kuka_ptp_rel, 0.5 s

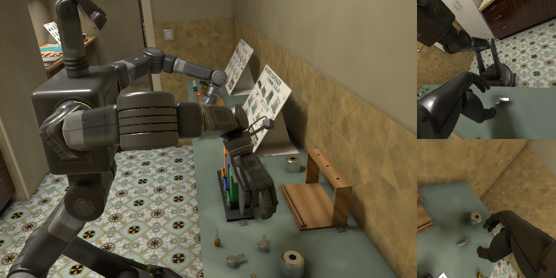R joints 120 45 -127 112 -107 91 -48, 463 -307 958, 0 1 -100, 37 -93 -1, 46, tips 15 17 124, 24 77 125, 6 77 125, -10 40 66, -22 39 60. L joints 95 66 -111 83 121 -97 -132, 361 409 878, 0 0 -100, 82 57 0, 46, tips 15 -17 124, 24 -77 126, 6 -77 125, -10 -40 66, -21 -39 60. Torso joints 286. Base. Camera 315 -964 1470, 5 90 -43, 99 -8 -7

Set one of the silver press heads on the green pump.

R: PTP_REL {A1 -10.83, A2 -1.23, A3 0.48, A4 -2.93, A5 -6.60, A6 -2.21, A7 6.39}
R: GRIP(45.7)
L: PTP_REL {A1 0.06, A2 0.08, A3 0.00, A4 0.15, A5 -0.02, A6 0.01, A7 0.07}
L: GRIP(46.4)
